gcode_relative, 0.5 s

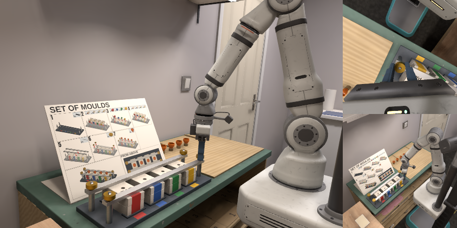R 361 101 974, 0 0 -100, -56 83 0, 29. Base. Camera -123 848 1286, 64 -75 -18, -75 -66 6

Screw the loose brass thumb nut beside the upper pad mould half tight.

G91 G1 X0.0 Y0.0 Z0.0 A0.1 B0.1 C0.1 S43.6
